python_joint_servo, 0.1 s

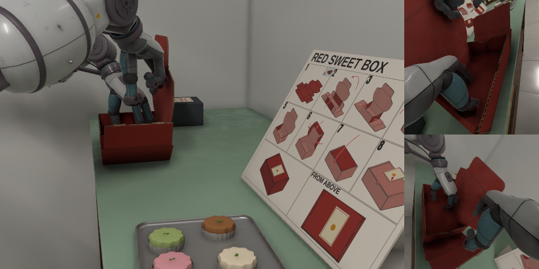R joints 50 20 -38 95 45 -66 -9, 739 31 154, 11 11 -99, 65 75 16, 27, tips 24 25 133, 25 90 136, 9 54 93. L joints 36 29 -21 88 53 -68 -30, 712 222 23, 0 -1 -100, -70 72 0, 53, tips 21 -21 153, 30 -95 155, 6 -94 154. Torso joints 539. Base. Camera 616 -917 318, 25 94 -25, 97 -25 0
right.servo_j([0.875, 0.342, -0.664, 1.652, 0.784, -1.150, -0.152])
right.gripper.move(0.027)
right.move_thumb(0.024, 0.025, 0.133)
right.move_index(0.025, 0.090, 0.136)
right.move_middle(0.009, 0.054, 0.093)
left.servo_j([0.637, 0.515, -0.369, 1.541, 0.929, -1.180, -0.523])
left.gripper.move(0.053)
left.move_thumb(0.021, -0.021, 0.153)
left.move_index(0.030, -0.095, 0.155)
left.move_middle(0.006, -0.094, 0.154)
torso.move(0.539)
base.move(0.000, 0.000, 0.000)

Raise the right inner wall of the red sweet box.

right.servo_j([0.880, 0.378, -0.642, 1.667, 0.826, -1.166, -0.172])
right.gripper.move(0.026)
right.move_thumb(0.024, 0.026, 0.134)
left.servo_j([0.632, 0.511, -0.374, 1.524, 0.920, -1.169, -0.532])
left.gripper.move(0.057)
left.move_thumb(0.022, -0.018, 0.154)
left.move_index(0.030, -0.097, 0.156)
torso.move(0.538)
